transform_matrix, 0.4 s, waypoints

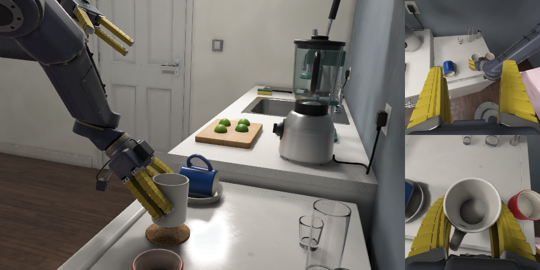R 674 57 76, 71 -12 -69, -17 -99 -1, 74. L 496 233 400, 71 -48 -52, -44 -87 21, 110. Camera 760 -645 438, -4 96 -28, 100 5 4
right matrix: 0.684 -0.172 0.709 0.674 -0.124 -0.985 -0.120 0.057 0.719 -0.006 -0.695 0.076; gripper: 0.074
left matrix: 0.553 -0.441 0.707 0.496 -0.075 -0.872 -0.484 0.233 0.830 0.214 -0.515 0.400; gripper: 0.110

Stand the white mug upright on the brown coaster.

right matrix: 0.674 -0.174 0.718 0.672 -0.170 -0.982 -0.077 0.058 0.719 -0.070 -0.692 0.049; gripper: 0.058
